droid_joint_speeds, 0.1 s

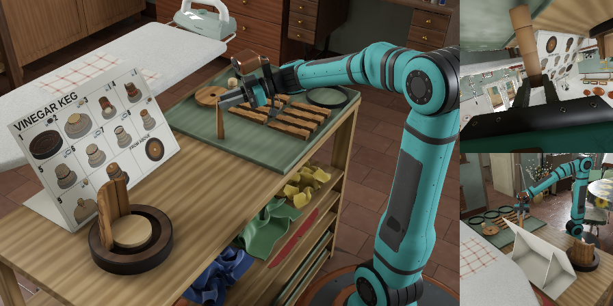R joints 25 -4 124 84 68 -117, 658 -54 138, 64 71 -28, -74 67 0, 25. Camera -172 965 938, 49 -63 -60, -79 -62 0

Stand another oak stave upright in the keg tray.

[0.01, 0.03, 0.05, 0.03, 0.00, -0.08, 0.87]
